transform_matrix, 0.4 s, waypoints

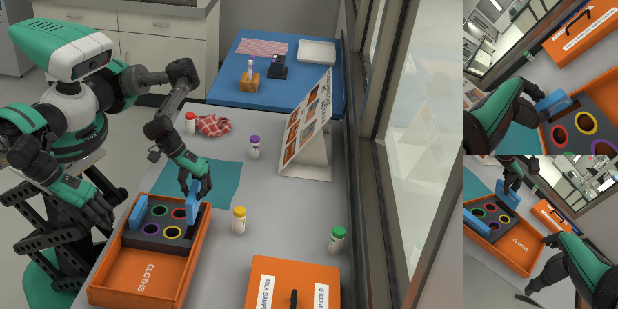R 439 -353 234, 1 1 -100, 91 41 1, 96, tips 15 -12 123, 21 106 124, 4 106 125, -13 107 122, -28 104 102. L 568 -63 160, 0 0 -100, -96 -29 0, 16, tips 16 -28 124, 23 -59 125, 6 -59 125, -10 -43 56, -22 -42 51. Base. Camera 1121 -993 1014, -36 75 -55, 89 45 4
right matrix: -0.413 0.911 0.008 0.439 0.911 0.413 0.007 -0.353 0.003 0.011 -1.000 0.234; gripper: 0.096; thumb: 0.015 -0.012 0.123; index: 0.021 0.106 0.124; middle: 0.004 0.106 0.125; ring: -0.013 0.107 0.122; little: -0.028 0.104 0.102
left matrix: 0.292 -0.957 -0.001 0.568 -0.957 -0.292 -0.004 -0.063 0.003 0.002 -1.000 0.160; gripper: 0.016; thumb: 0.016 -0.028 0.124; index: 0.023 -0.059 0.125; middle: 0.006 -0.059 0.125; ring: -0.010 -0.043 0.056; little: -0.022 -0.042 0.051
base: 0.000 0.000 0.000

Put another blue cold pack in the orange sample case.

right matrix: -0.413 0.911 0.009 0.438 0.911 0.413 0.008 -0.353 0.003 0.011 -1.000 0.235
left matrix: 0.291 -0.957 0.005 0.571 -0.957 -0.291 -0.008 -0.071 0.009 -0.003 -1.000 0.129; gripper: 0.002; thumb: 0.019 -0.056 0.114; index: 0.021 -0.043 0.119; middle: 0.005 -0.048 0.120; little: -0.021 -0.042 0.051
